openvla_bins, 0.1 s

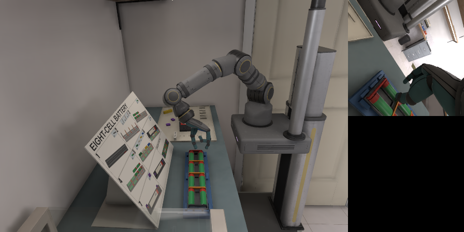R 104 113 849, 3 99 16, 99 -1 -13, 16, tips 13 19 105, 13 60 105, 5 36 62. Base. Camera 1389, -6 -91 -41

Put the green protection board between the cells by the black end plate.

127 126 128 129 136 132 43 128 130 128 128 126 128 128 128 128 128 128 128
